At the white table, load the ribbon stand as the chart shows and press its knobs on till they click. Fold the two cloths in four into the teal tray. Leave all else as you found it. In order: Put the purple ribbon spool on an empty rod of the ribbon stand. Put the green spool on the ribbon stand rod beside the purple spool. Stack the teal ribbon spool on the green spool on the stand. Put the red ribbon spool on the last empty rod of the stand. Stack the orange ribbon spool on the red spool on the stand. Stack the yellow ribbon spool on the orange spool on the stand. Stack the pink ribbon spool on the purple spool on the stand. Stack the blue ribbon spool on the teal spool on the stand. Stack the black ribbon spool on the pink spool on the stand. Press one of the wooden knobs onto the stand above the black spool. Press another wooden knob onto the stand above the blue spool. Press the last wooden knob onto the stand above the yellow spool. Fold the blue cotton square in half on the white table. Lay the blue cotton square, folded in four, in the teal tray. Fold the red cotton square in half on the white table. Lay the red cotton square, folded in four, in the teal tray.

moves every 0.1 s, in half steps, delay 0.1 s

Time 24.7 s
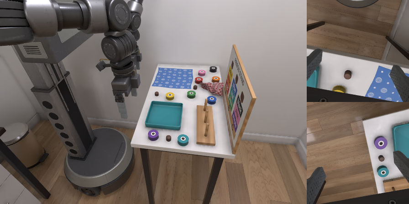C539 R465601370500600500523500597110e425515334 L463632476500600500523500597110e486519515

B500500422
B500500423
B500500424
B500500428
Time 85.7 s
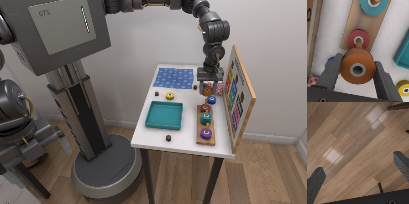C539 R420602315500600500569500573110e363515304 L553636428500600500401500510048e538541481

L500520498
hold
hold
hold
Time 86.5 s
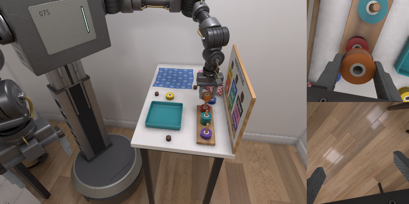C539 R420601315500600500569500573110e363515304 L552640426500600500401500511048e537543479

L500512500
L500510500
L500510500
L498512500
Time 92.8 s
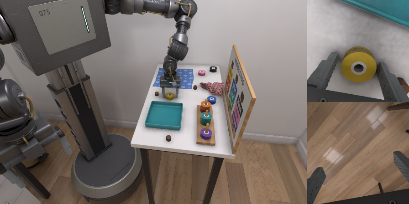C539 R420601315500600500569500573110e363515304 L511664463500600500400500508064e534560509

hold
hold
L500500500500500500496
hold
hold
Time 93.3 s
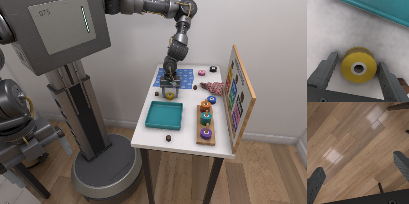C539 R420601315500600500569500573110e363515304 L511665463500600501400500508064e534560509

L500498500500500500496
hold
L500500500500500500496
hold
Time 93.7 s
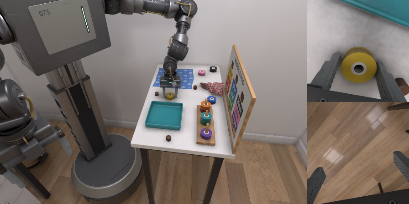C539 R420601315500600500569500573110e363515304 L511664463500600501400500508052e534560509

L500500500500500500496
hold
L500500500500500500496
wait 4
L498486500
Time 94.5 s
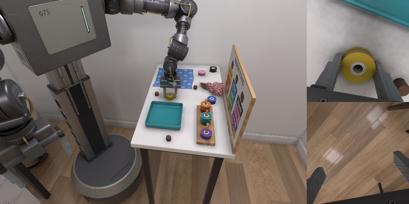C539 R420601315500600500569500573110e363515304 L511665463500600501400500508049e534560509

L500470500
L502452498e507468507
L507442495e508460499
L527442475
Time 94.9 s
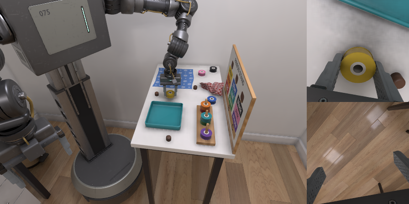C539 R420601315500600500569500573110e363515304 L511659463500600500400500508049e534557510

L550446456
L563452445500500500500
L568456442
L570456440500502498500
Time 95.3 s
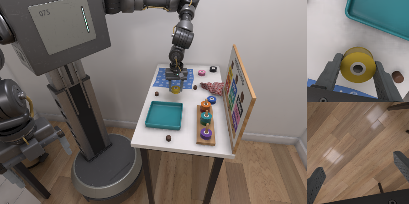C539 R420601315500600500569500573110e363515304 L520647455499600500400499508049e536549506

L568456440
L570462440
L572470438498502500500e504478450
L572478436e503482442
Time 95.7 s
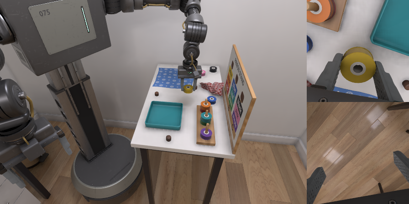C539 R420601315500600500569500573110e363515304 L535638443500600500400500509049e538544497

L572484436500502498500e501486432
L561494447500502498500
L548502458
L527518477
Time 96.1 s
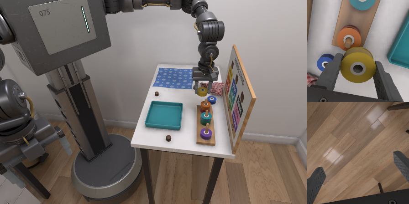C539 R420601315500600500569500573110e363515304 L549635430500600500401500510049e538541484

L509526491
L502520500
hold
hold
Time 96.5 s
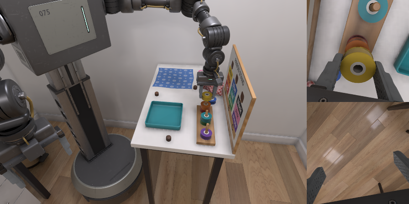C539 R420601315500600500569500573110e363515304 L553639427500600500401500511049e537544479

hold
L498500500
L500504500
L500508500
L500510500
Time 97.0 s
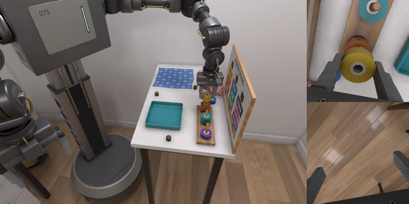C539 R420601315500600500569500573110e363515304 L553639427500600500401500510049e537544479

L500510500
L500510502
L498510502
L500510500
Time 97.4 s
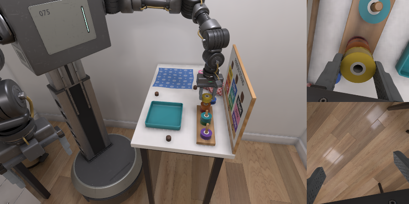C539 R420601315500600500569500573110e363515304 L553642427500600500401500511049e537545479

L500510500
L500510500
L500510500500502500500
L500510500
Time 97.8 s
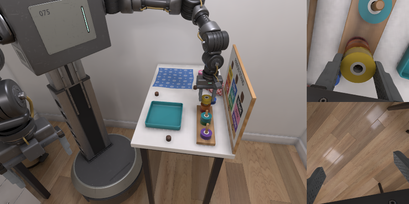C539 R420601315500600500569500573110e363515304 L553644427500600500401500510049e537546478

L498510500
L498510500
L500510500
L500510500
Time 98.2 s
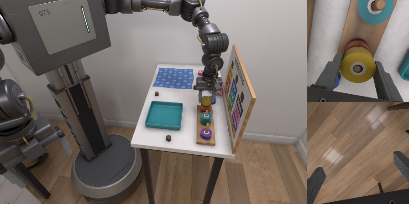C539 R420601315500600500569500573110e363515304 L552646427500600500401500511049e537548478

L500510500
L500510500
L500510500
hold
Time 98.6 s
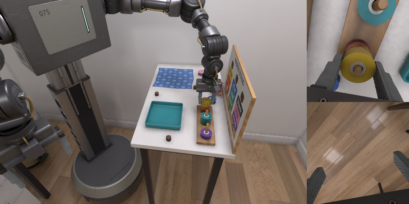C539 R420601315500600500569500573110e363515304 L553648427500600500401500511049e537549477

L500500500
hold
hold
hold
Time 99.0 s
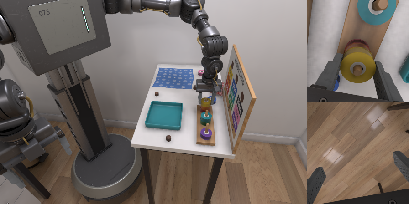C539 R420601315500600500569500573110e363515304 L552649427500600500401500511049e537549477

hold
hold
L500500500500500500515
hold
hold
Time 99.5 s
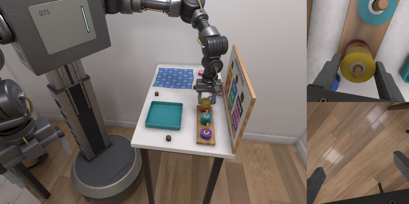C539 R420601315500600500569500573110e363515304 L553649427500600500401500511060e537549477

hold
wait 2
L500486500
L500468500
L500448500
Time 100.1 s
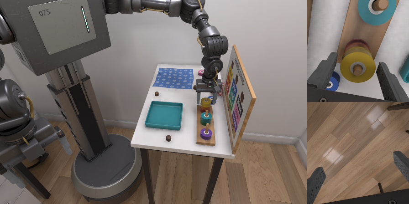C539 R420601315500600500569500573110e363515304 L552648427500600500401500511064e537549477

L501440508
L507450537500498500500
L513468572500496500500
L516490595500494502500
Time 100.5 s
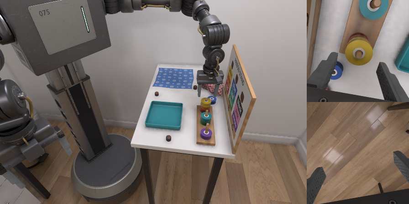C539 R420602315500600500569500573110e363515304 L553637430500600500401500511064e538542483

L518506601500494502500
L519514603502494500500
L517516603502494500500
L520518601500494500500
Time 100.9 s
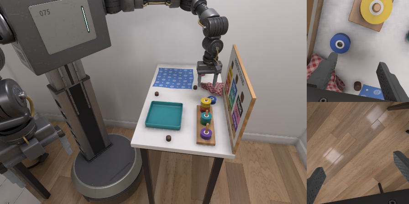C539 R420601315500600500569500573110e363515304 L557637450500600500400500507064e538542501

L522522599500494500500
L524524602500492500500
L524524602500492500500
L524524598500492500500
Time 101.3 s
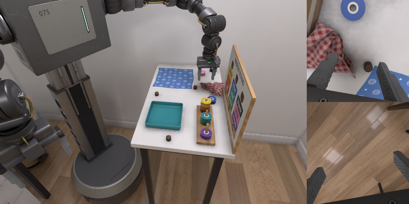C539 R420601315500600500569500573110e363515304 L562641472500600500400500502064e534543517

L524524600500492500500
L522524599500492500500
L522522601500492500500e481498542
L515518603500492500500
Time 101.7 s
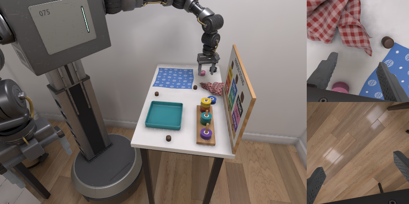C539 R420601315500600500569500573110e363515304 L567646493499600500400499496064e530545529

L511514602500492498500
L505514603502492498500
L504518597500494500500
L501536569500496500500
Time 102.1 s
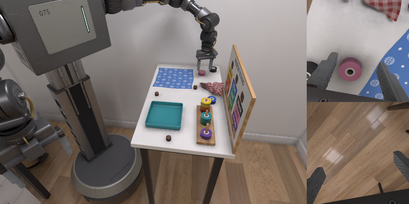C539 R420601315500600500569500573110e363515304 L569650514500600500400500490064e525545538

L502552532
L501552508
L500542500
L498530500
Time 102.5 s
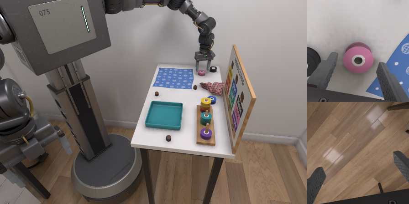C539 R420601315500600500569500573110e363515304 L570659524499600500401499488064e525549538

L498520500
L500512500
L500508500
L500506500
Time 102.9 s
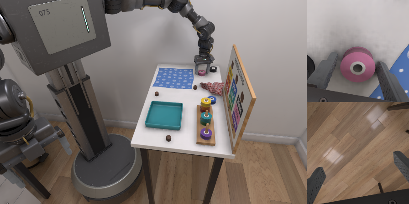C539 R420601315500600500569500573110e363515304 L570664524500600500401500488064e526551535

hold
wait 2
L500498500500500500496
hold
hold
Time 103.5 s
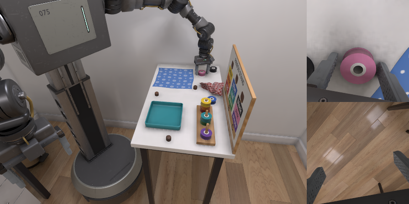C539 R420601315500600500569500573110e363515304 L570665524500600500401500488064e526552535

hold
L500500500500500500496
hold
L500500500500500500496
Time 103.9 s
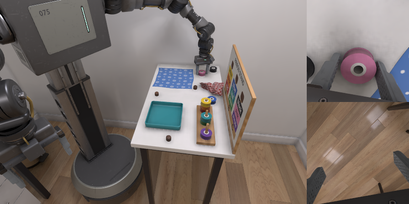C539 R420601315500600500569500573110e363515304 L570665524500600500401500488056e526552535

hold
L498500500500500500496
hold
L500500500500500500496
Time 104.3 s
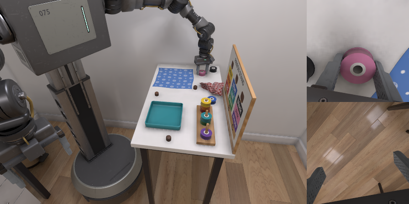C539 R420601315500600500569500573110e363515304 L570665524500600500401500488048e526552535

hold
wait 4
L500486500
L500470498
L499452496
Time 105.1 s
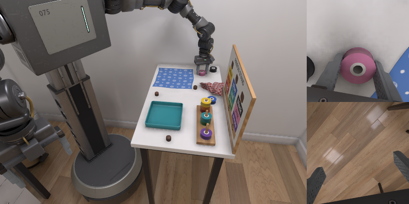C539 R420601315500600500569500573110e363515304 L570664524500600500401500488048e526551536

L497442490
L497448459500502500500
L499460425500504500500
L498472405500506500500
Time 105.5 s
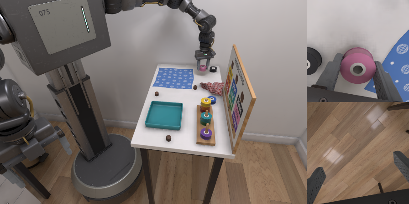C539 R420601315500600500569500573110e363515304 L569653520500600500401500489048e524546540

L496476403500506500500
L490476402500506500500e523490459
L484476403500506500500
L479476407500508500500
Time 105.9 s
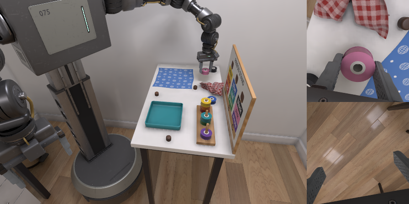C539 R420601315500600500569500573110e363515304 L568648500500600500400500493048e528544532

L477476406500508500500
L475478406500506502500
L475478406500506502500
L477476406500506500500
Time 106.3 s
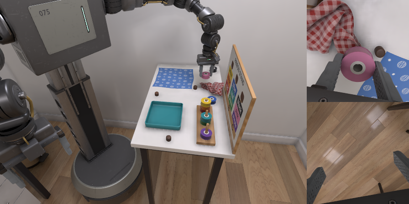C539 R420601315500600500569500573110e363515304 L564643480500600500400500498048e533543523

L475476406500508500500
L475476406500508500500e519488430
L475478406500506500500
L478478404498506500500
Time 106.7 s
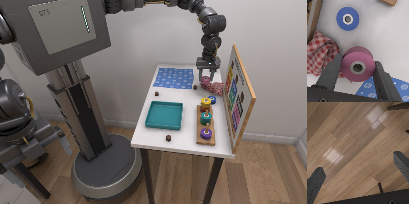C539 R420601315500600500569500573110e363515304 L558638460500600500400500504048e536542510

L478482404498506500500
L482488405500506500500
L484494403
L484498401500504500500
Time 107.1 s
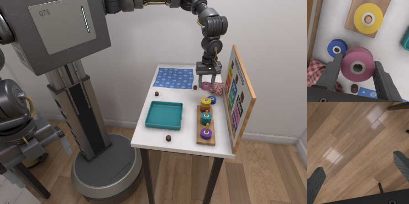C539 R420601315500600500569500573110e363515304 L554634440500600500400500508048e538541493

L484500401500504500500
L484500403500504500500
L484500403500504500500
L484500403498504500500
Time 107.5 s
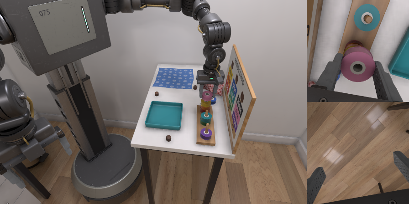C539 R420601315500600500569500573110e363515304 L551634419500600500401500510048e537542473

L484500401498504500500
L484498401500504500500
L486500405500506498500
L488506420
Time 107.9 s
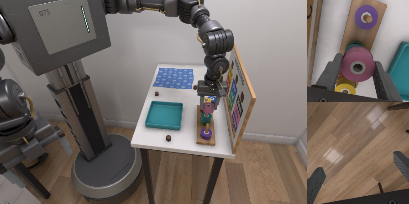C539 R420601315500600500569500573110e363515304 L547634398499600500401499513048e530543452

L490516436
L494524465
L500528488500502500500
L502518500
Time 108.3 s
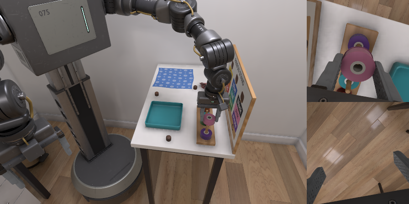C539 R420602315500600500569500573110e363515304 L545637385500600500401500515048e521546437

hold
hold
hold
L500500500
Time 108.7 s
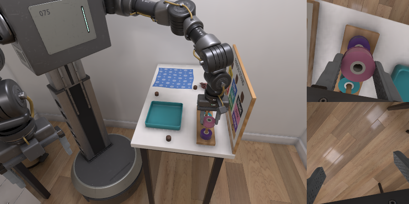C539 R420601315500600500569500573110e363515304 L545639385500600500401500516048e520548436

L500504500
L498508502
L498510502
L498510502
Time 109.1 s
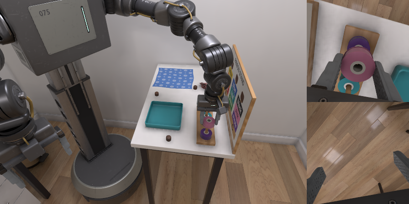C539 R420601315500600500569500573110e363515304 L545640385500600500401500516048e520548436

L498512500
L500512500
L500512500
L500510500
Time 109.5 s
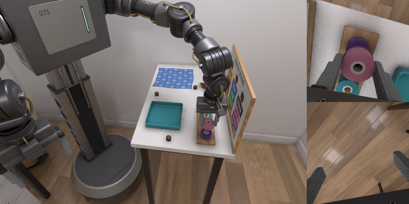C539 R420601315500600500569500573110e363515304 L545643385500600500401500516048e519550435

L500510500
L500510500
L500512500
L500512500
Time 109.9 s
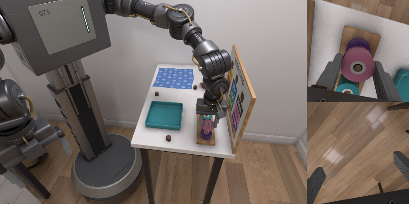C539 R420601315500600500569500573110e363515304 L545645385500600500401500516048e519552435

L498512500
L500510500
L500510500
L500510500
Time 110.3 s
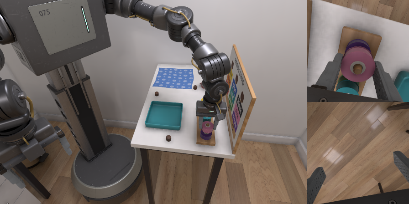C539 R420601315500600500569500573110e363515304 L545648385500600500401500516048e518553434

L500512500
L500512500
L500512500
L500512500
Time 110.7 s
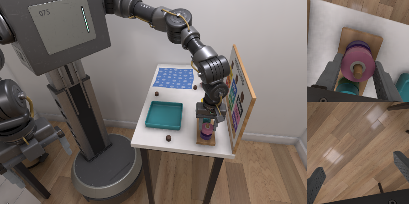C539 R420601315500600500569500573110e363515304 L545650385500600500401500516048e517555433

L500510500
L500510500
L500510500
L500512500
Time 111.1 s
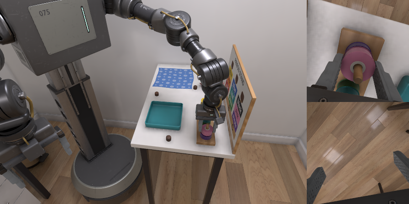C539 R420601315500600500569500573110e363515304 L545652385500600500401500516048e516557432

hold
L500500500
hold
hold
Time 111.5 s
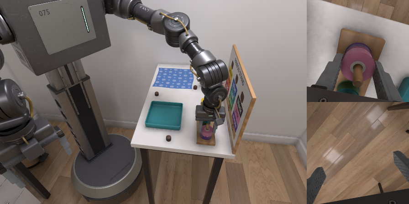C539 R420601315500600500569500573110e363515304 L545653385500600500401500516048e515558432

hold
hold
hold
L500500500500500500516
hold
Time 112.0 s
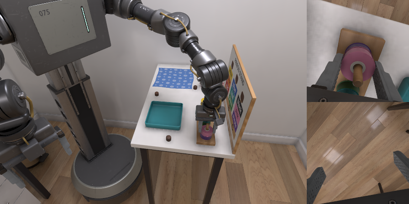C539 R420601315500600500569500573110e363515304 L545653385500600500401500516048e515558432

hold
hold
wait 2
L500486502
L500470502
